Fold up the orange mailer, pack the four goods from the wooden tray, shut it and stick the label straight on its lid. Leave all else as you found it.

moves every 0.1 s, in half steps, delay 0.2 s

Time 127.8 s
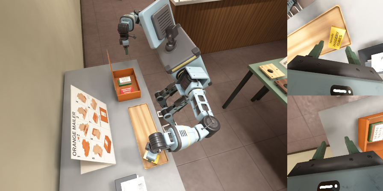C553 R462714532500600500524500403060e487673604 L509736320492600503462500407071e585695344

L500546500
L502540501
L502524501
hold
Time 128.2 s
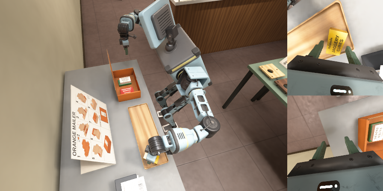C553 R462714532500600500524500403060e487673604 L509746320492600503462500407071e586696344

hold
L500500500500502500497
hold
L498500499500500500497
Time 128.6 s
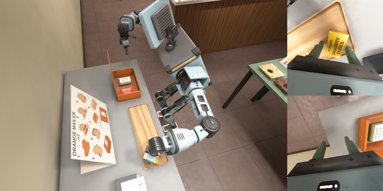C553 R462714532500600500524500403060e487673604 L509748320492600503462499407071e586697344

hold
L500500500500500500497
hold
L500500500500500500497
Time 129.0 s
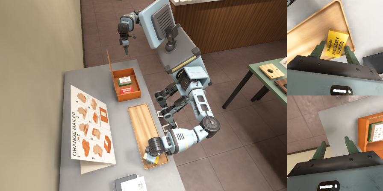C553 R462714532500600500524500403060e487673604 L508748320492600503462499408062e586697344

hold
L500500500500500500497
hold
L500500500500500500497
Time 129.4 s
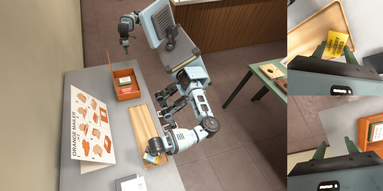C553 R462714532500600500524500403060e487673604 L508748320492600503462499408056e586697344

hold
L500500500500500500497
hold
hold
hold
L500500500500500500497
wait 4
L500476500
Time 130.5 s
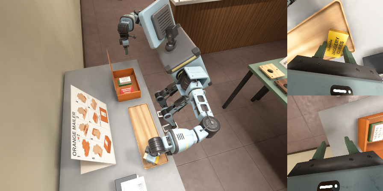C553 R462714532500600500524500403060e487673604 L508748320492600503462499408051e586697344

L499452502
L495438515500498500500
L490440533500494500500
L482456565500490500500
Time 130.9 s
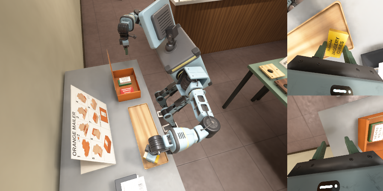C553 R462714532500600500524500403060e487673604 L508741320492600503462500407051e586696344

L473474592500486500500
L470484608500484500500
L469486609500482500500
L470486608500482500500
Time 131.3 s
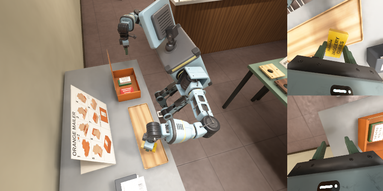C553 R462714532500600500524500403060e487673604 L504733335491600502470499405051e584695344

Re500500500 L470486608501484498500e461482499
L472486607501484498500e455478500
L470484608502484501500e447476503
L470486608502484501500
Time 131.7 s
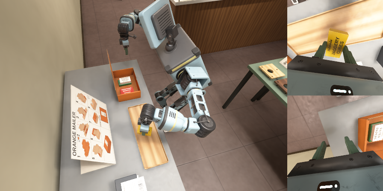C553 R462714532500600500524500403060e487673604 L498730359492600501482499402051e578693344

L471486606502482501500
L471486606500482500500
L471484606500484500500
L471486606500484500500e415468528
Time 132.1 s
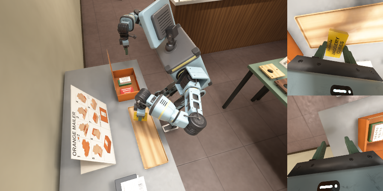C553 R462714532500600500524500403060e487673604 L491727382491600500495500400051e565688345

L469486605502484501500e416464535
L468486607502484501500e413468542
L465488608500484500500e408470551
L459490602500486500500e411470559
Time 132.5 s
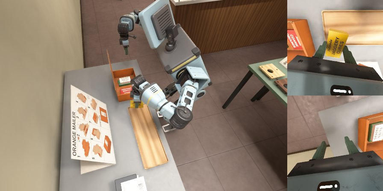C553 R462714532500600500524500403060e487673604 L486724402491600499505499400051e546681351

L455492602502488501500e414474567
L451494601502488501500e417478575
L449496600500488500500e421482579
L450506598500490500500e427492582
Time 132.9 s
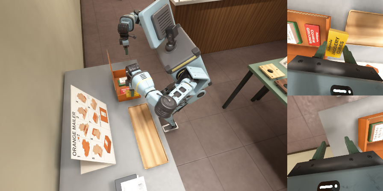C553 R462714532500600500524500403060e487673604 L476722428492600498517500401051e527675364

L454524589502490501500e439502575
L471556559
L487578527
L497576505
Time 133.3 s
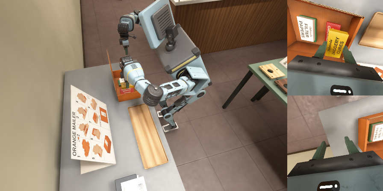C553 R462714532500600500524500403060e487674604 L466725448492600498525500403051e511673381

L500554500
L500536500
L500528500
L501516498
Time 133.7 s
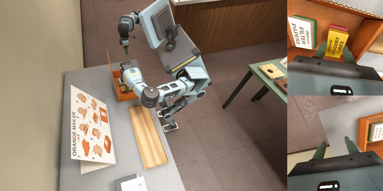C553 R462714532500600500524500403060e487674604 L465739450492600498525500403051e507680383

hold
hold
L500500500
hold
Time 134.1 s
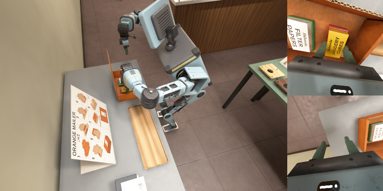C553 R462714532500600500524500403060e487674604 L465742450492600498525500403051e507683383

L500504500
L500506500
hold
hold
L500500500
hold
hold
hold
L500500500500500500515
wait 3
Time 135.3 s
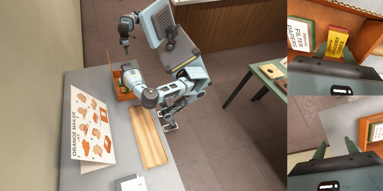C553 R462714532500600500524500403060e487674604 L465742450492600498525500403058e507683383

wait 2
L500494500
L500476500
L499452502
L499428502
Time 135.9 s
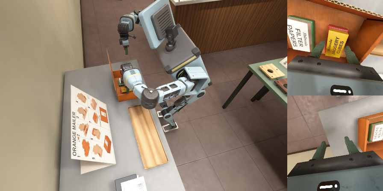C553 R462714532500600500524500403060e487674604 L465742450492600498525500403066e507683383

L500418500
L500428500e507460508
L500450500
L500478500
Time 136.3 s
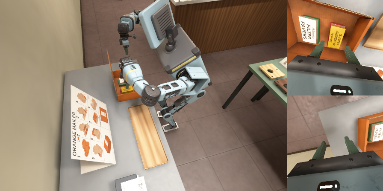C553 R462714532500600500524500403060e487674604 L465726450492600498525501403066e508677384

hold
hold
L500500500 B497500500
B487500501
B472499501
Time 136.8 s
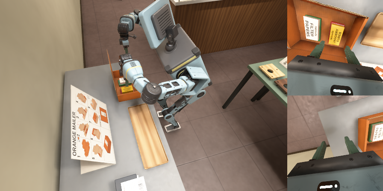C553 R462714532500600500524500403060e487673604 L465721450492600498525500403066e509673384

B458498502
B448498503
B446498503
B450498502
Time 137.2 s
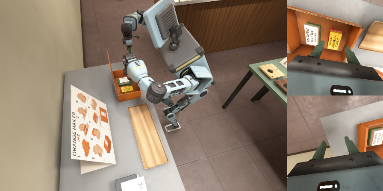C553 R471714534501600500525500403060e496673606 L475722452492600499525500403066e519673387

B461499502
B476499501
hold
hold
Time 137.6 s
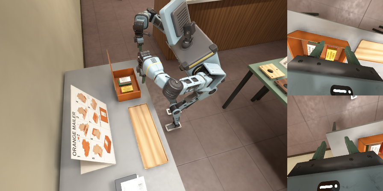C553 R493714540500600500525500403060e516673612 L497721458492600498526500403066e541673393

hold
hold
hold
hold
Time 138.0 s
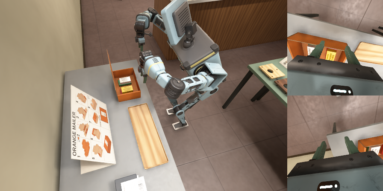C553 R494714540500600500525500403060e518673612 L498722458492600498526500403066e543673393

hold
R478494489495492506500 L486492484501508507492
R458486477489484513500 L473482464502516514500
R441482467487478518500 L462474450504522520500
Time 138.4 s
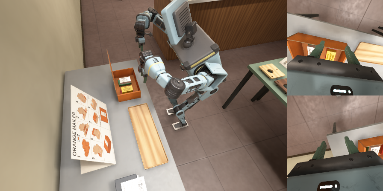C553 R494714540500600500525500403060e518673612 L498721458492600498526500403066e543673393

R430480461483476521500 L455472442504526524500
R426480460482474523500e490500488 L449470440503528526500
R425478461481474524500e489500486 L451470441503528526500
R427478462481474524500e488506488 L451470441504526524500
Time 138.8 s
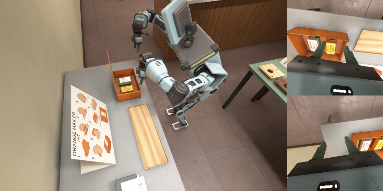C553 R482710534489599489540495408060e516674610 L491716449478598503511505401058e548674385

R425478461481474524500e488506488 L451470441504526524500
R425478461481474524500 L451470441505528527500
R426478460482474523500 L452470439505528527500
R426478460482474523500 L450468438503528526500e526516475
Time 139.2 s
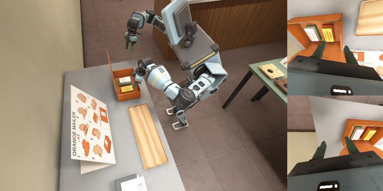C553 R466706526476593473558492419060e513674607 L480710436462592511489508401058e555677377

R426478460481474524500 L451470441504528524500e520512481
R427478462481474524500 L452470443503528526500
R429478463482474523500 L453470441503526526500
R437482465483478521500e480512472 L458474449505524522500
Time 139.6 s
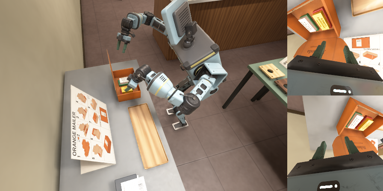C553 R450701517468584456574493434060e509677602 L469703423449583523467506406058e561681371

R449486473488482516500 L466480459503518517500
R471492486493490510500 L482488478501510512500
hold
L500500500
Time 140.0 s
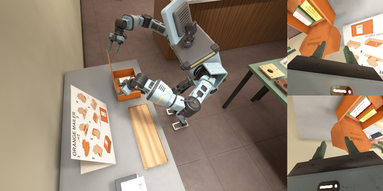C553 R437697510466573441585498448060e505680597 L460697411441573535451502413058e562685369

hold
R499502497 L496504503
R493516488 L486516511
R485530475 L473528518499502497500
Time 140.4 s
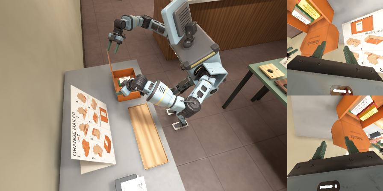C553 R436696509465572440586499449060e505681596 L460697411440572536449501414058e562685369

R482538469 L468536520
R482534469 L469536518
R486532473 L472532517
R489526477 L477526515
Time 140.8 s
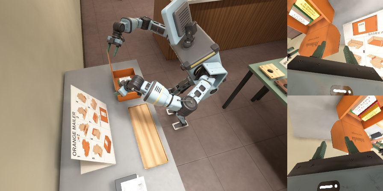C553 R433700506466572440586499449060e502683593 L456701413441572536449501414058e557687372

R493516488 L487516509
R497506496
R500500500
R500500500500500500475 L502498501500500500476
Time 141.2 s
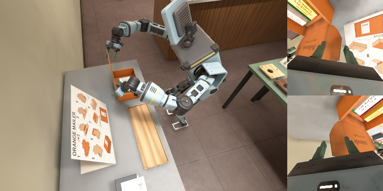C553 R430707500466572440586499449060e500685589 L450708417441573536449501414058e554689375

hold
L500500500
hold
R502498501500502500489 L502500501500498500490
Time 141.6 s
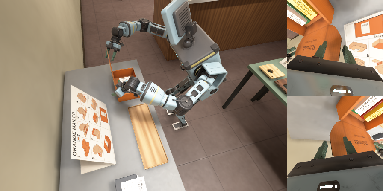C553 R430707500465572440586499449044e500685588 L450707417441573536449501414044e554689375

R513498504500514500500e511486519 L514500503500486500500
R529500505500526500492e515478528 L526500506499472502490
R538498503499534502500e516472526 L533500514499466502500
R540500500499538502494e514474518 L533500518499462502494
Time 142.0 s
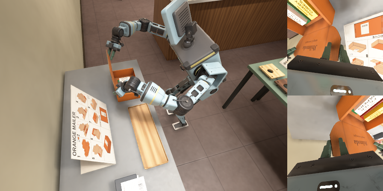C553 R431707500464572441585499447024e501684590 L451707417441573535450501413025e555689374

R539500492500538500500 L531500524499462502500e511474496
R534500490500538500497 L526500524497460501497
R530498484500538500500 L519498529498460499500
R525500481500540500496 L512498530500460500497
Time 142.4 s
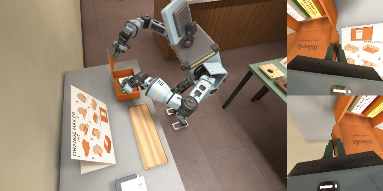C553 R439707500448571453566499425013e504679594 L458707421432572516477501403012e559685371

R523500476500540500500 L507498532500462500500
R518500477502540501500 L505500527499462502500
R514500476502536501500e490472439 L502498528499464502495
R511500477500532500500 L499498529500468500500
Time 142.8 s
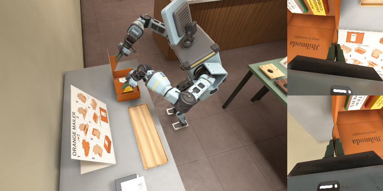C553 R445707496436571470542500409008e502674587 L461707427431572496506500400005e555681376

R507500486500520500500 L498498517500480500500
R504502493500508500495 L500500509
R501500498
hold
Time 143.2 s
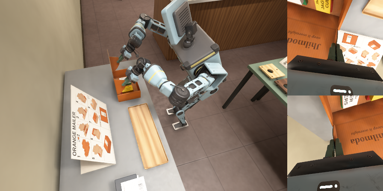C553 R448707492431571485521500402006e500670576 L462707432433571481528500404002e548678384

hold
hold
R509508504498500513500 L509508500497498512500
R519516507495502524500 L519514502492498525500e512508484
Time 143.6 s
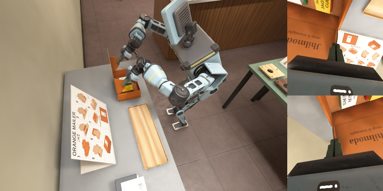C553 R448707492431571485521500402002e500670576 L462707432433572481527500404002e548678384

R524520510492502530500 L526518506490498531500e514512480
R522520509493502528500 L524520505490498531500e511516483
R522524509492502530500 L522522504491498531500e508524484
R522524509491502531500 L522524504490500533500e503530488
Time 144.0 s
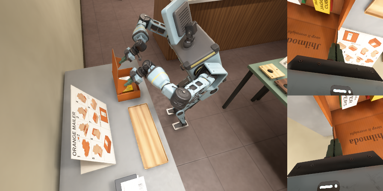C553 R452710493420556482522499402002e500672579 L466710433421557478527501404002e550680381

R522526506494502530500e494514499 L521526503491498531500e499530493
R520526505494502530500e490530493 L521526503491498531500e498534499
R518526504492502530500e487538489 L519528502491498531500e493540501
R515528505492502530500 L517528502493498532500e491540505
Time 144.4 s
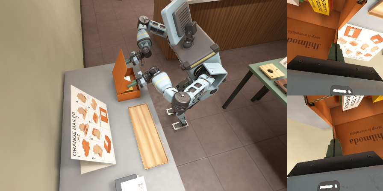C553 R456714494409536479522499402002e499677580 L469714434411538476527501404002e551686378

R513528504492500530500 L515530501493498532500e490540506
R512524503494500526500 L513526502493498528500
R506514501496502513500 L506516501497498516500
R502506501498502504500 L503508499
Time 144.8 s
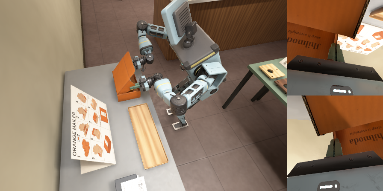C553 R460721495403510477523498403002e497685577 L473721435404511474526502404002e550694378

hold
hold
L500500500500500500500
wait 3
L500500500500500500500
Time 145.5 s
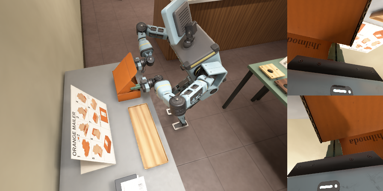C553 R460722495403506477522498403002e496688576 L474722436404507474526502403002e549697379

hold
hold
hold
L500500500500500500519
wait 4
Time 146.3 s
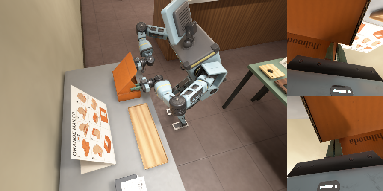C553 R460722495403506478522498403002e496688576 L474722435404507474526501403012e549696379

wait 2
L513500502
L533500505497502501500
L548498497496504500500
L554498484496504498500e529492472
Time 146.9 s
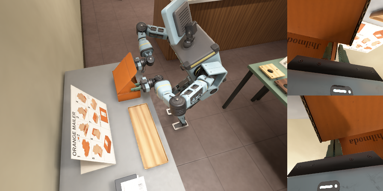C553 R460722495403506477522498403002e496688576 L475722436404507474526501403021e549697379

L541494466494506495500e547480458
R499500502 L517488451489510490500e568470447
L501484443483512485500e574458449
L491480446478512481500
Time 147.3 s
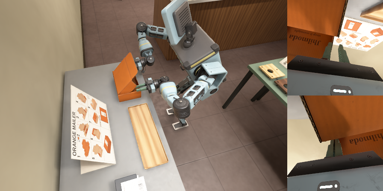C553 R461722494403506475525498403002e496688576 L485722433403508479521497402022e555695373

L484480450477510478500
L480470450477508478517
L481474448476504477500
L483470458476508477500
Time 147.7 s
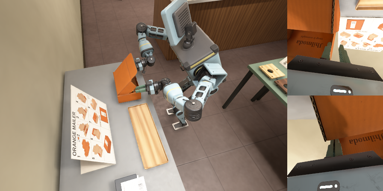C553 R462722492404506474526498403002e496688574 L484719429402517491506483402026e568686365

L482466482478516476500
L482458487478518476500e519464502
L486452493478518476500e513472502
L487446494476518475500e506472505
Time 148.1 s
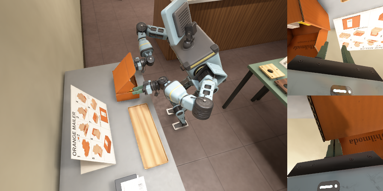C553 R460722495403506478522499402002e496688576 L480713421406533496492466406042e577676363

L488440497476518475500e497476510
L490436497476518475500e490480511
L490440497476520475500e482484514
L490440497476520475500e473486518
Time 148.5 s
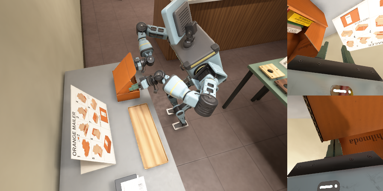C553 R460722495403506478522499402002e496688575 L476700419414551501471453417042e579671364

L488442501476520475500e462490524
L488444505476520475540e456484530
L486456524477520478540e450472543
L483470549477518478540
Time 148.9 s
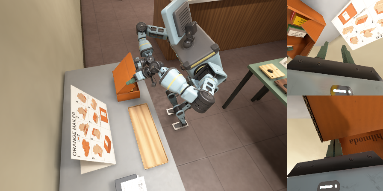C553 R460722495403506478522499402002e496688575 L474686419425566503451447431042e573668368

L477486574477516478500
L473496592479518479500
L473504600479518479500e431466595
L472506602479516479500e437468607
